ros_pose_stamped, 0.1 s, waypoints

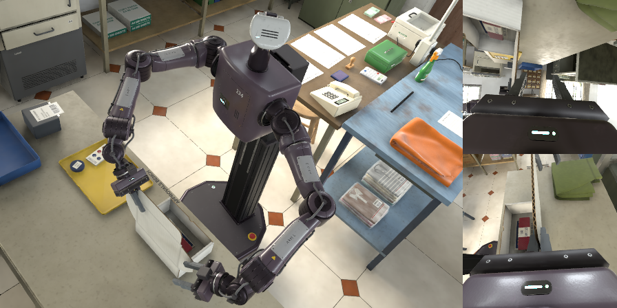R 566 144 210, -11 74 -67, 99 15 0, 3. L 571 401 193, 41 -77 -49, 88 47 0, 53. Base. Camera 930 785 1364, -50 -45 -74, -79 58 18
right_pose: {position: {x: 0.5664, y: 0.1439, z: 0.2098}, orientation: {x: -0.596, y: -0.692, z: -0.265, w: 0.310}}
right_gripper: {position: 0.0027}
left_pose: {position: {x: 0.5712, y: 0.4007, z: 0.1928}, orientation: {x: 0.446, y: 0.740, z: -0.260, w: 0.430}}
left_gripper: {position: 0.0533}
base: {forward: 0.0000, left: 0.0000, turn_left: 0.000}

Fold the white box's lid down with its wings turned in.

right_pose: {position: {x: 0.5664, y: 0.1438, z: 0.2101}, orientation: {x: -0.597, y: -0.691, z: -0.264, w: 0.310}}
right_gripper: {position: 0.0004}
left_pose: {position: {x: 0.5445, y: 0.3969, z: 0.1916}, orientation: {x: 0.466, y: 0.707, z: -0.291, w: 0.446}}
left_gripper: {position: 0.0535}
base: {forward: 0.0002, left: 0.0006, turn_left: 0.000}
